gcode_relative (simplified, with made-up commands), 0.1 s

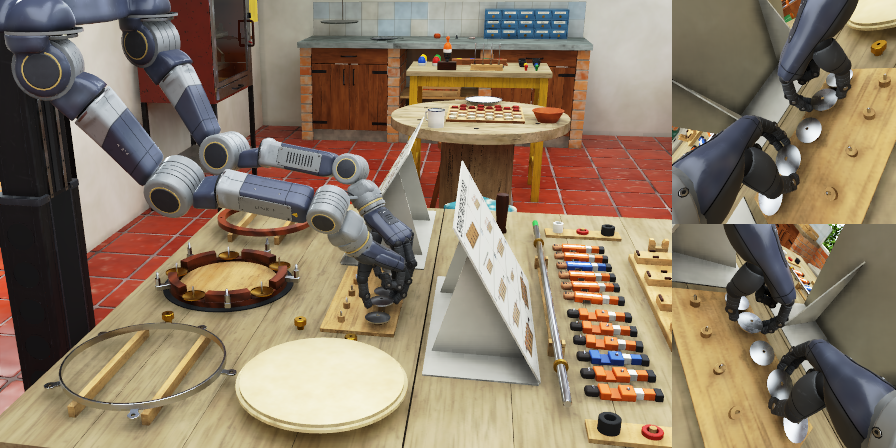R 655 -83 34, 2 1 -100, 82 58 2, 41, tips 15 18 124, 24 74 126, 7 74 125, -10 40 62, -21 40 56. L 654 38 35, 2 -2 -100, -87 49 -2, 42, tips 15 -18 124, 24 -75 125, 6 -75 125, -10 -40 66, -21 -39 59. Base. Camera 829 -1405 654, -19 93 -33, 98 19 -1

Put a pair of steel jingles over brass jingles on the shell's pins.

T1 G91 G1 X-3.2 Y0.0 Z7.0 A0.0 B0.0 C0.5 S26.7
T2 G91 G1 X-4.1 Y-0.5 Z7.6 A0.0 B0.0 C0.8 S26.3
T2 M100 (thumb) 0.4 -1.2 0.1
T2 M100 (index) -0.3 0.9 0.1
